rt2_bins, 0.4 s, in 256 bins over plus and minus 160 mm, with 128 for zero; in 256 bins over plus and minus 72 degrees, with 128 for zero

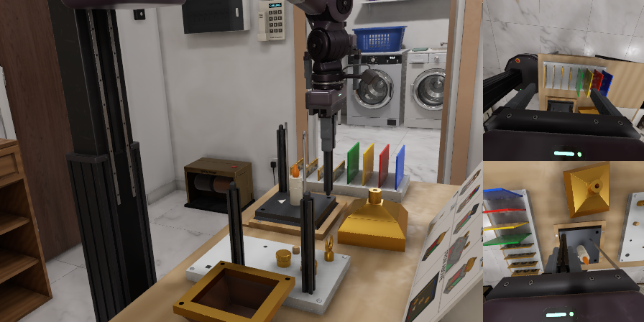R 488 72 128, 0 0 -100, -1 -100 0, 16. L 433 279 227, 0 0 -100, 100 0 0, 110. Base. Camera 758 -798 376, -47 83 -29, 88 47 -6

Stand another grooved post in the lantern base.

0 129 128 117 128 127 128 255 128 128 128 128 128 128 0 128 128 128
